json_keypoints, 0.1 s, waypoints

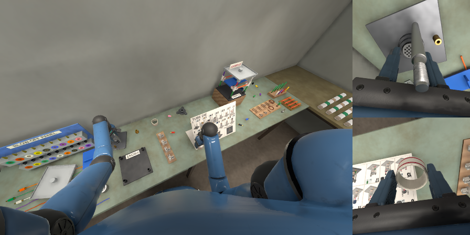R 381 -230 177, 9 -1 -100, -21 98 -3, 57. L 598 383 82, 3 5 -100, -87 50 0, 40. Base. Camera 103 -13 902, 58 -11 -81, -19 -98 0
{"right": {"points": [370.5, -229.5, 296.5, 389.6, -267.9, 177.9, 373.2, -192.6, 176.0]}, "left": {"points": [595.0, 377.6, 201.5, 571.9, 398.2, 81.7, 624.2, 368.1, 81.7]}, "base": [0.0, 0.0, 0.000]}

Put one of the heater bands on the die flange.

{"right": {"points": [370.6, -229.5, 296.7, 388.5, -262.6, 178.2, 374.8, -198.6, 176.3]}, "left": {"points": [593.1, 377.7, 275.9, 569.8, 398.2, 156.1, 622.1, 368.1, 156.0]}, "base": [0.0, -0.1, 0.000]}
